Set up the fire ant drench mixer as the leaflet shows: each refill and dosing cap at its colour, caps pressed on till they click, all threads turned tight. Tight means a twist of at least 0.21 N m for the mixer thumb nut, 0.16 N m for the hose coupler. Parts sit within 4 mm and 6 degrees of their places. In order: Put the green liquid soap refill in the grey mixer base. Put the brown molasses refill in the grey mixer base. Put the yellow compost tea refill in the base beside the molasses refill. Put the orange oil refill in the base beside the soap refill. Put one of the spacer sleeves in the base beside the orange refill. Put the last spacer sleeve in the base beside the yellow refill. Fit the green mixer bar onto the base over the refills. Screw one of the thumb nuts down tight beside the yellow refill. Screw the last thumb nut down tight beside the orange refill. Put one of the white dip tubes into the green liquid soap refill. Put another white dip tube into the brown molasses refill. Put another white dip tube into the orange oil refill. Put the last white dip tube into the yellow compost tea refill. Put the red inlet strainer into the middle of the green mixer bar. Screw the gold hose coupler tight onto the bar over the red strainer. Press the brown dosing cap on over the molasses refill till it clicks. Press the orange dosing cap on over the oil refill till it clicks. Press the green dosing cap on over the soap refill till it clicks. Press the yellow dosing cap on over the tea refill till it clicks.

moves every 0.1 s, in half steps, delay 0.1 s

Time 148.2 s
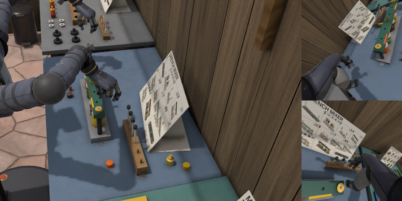C540 R470720518500600500599500487041t513518624i524575626m506574625r490540563l478539557e434655442 L427719653500600500408500538043t515482624i524424625m506424625r490460566l479461559e328684660

R593554508501468498500r500500502e523546500
R558568504501480498500l501499502e521542503
R527566502501490498500i500499500
R509552501501496498500
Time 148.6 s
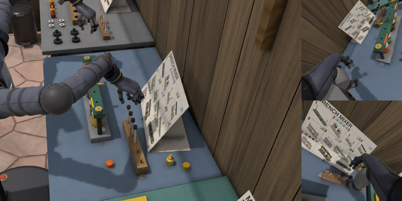C540 R490729519499600500599501510040t514519625i524575626m506574625r490540565l478539559e439664442 L427719653500600500408500538043t515482624i524424625m506424625r490460566l479461559e328684660

R500534500
R497518501
hold
hold
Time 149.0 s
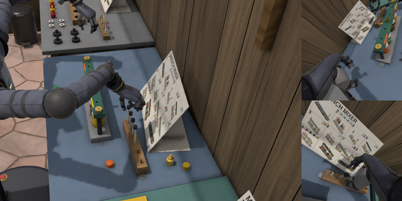C540 R491738520500600500599500512040t514519625i524574626m506574625r490540566l479539559e441668442 L427719653500600500408500539043t515482624i524424625m506424625r490460566l479461559e328684660

hold
R500514500t501506500i500494500m500495500
R501530498
R499530497t500506500i500494500m500495500
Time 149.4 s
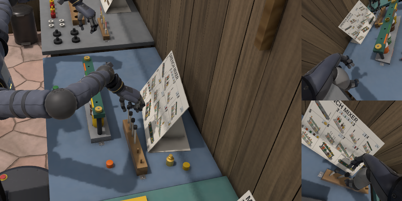C540 R491740520500600500599500512034t515522625i524571626m506572625r490540566l479539559e441669442 L427719653500600500408500539043t515482624i524424625m506424625r490460566l479461559e328684660

R498522499t500505500i500494500m500495500
Rt500505500i500494500m500495500
Rt500505500i500494500m500495500
Rt500505500i500494500m500495500
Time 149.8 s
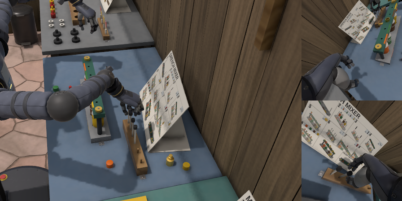C540 R491744519500600500599500512021t515529625i524563626m506566625r490540566l479539559e442671443 L427719653500600500408500539043t515482624i524424625m506424625r490460566l479461559e328684660

R500500500t500505500i500494500m500495500
Rt500505500i500494500m500495500
Rt500501500m500495500
Ri499499499m500495500
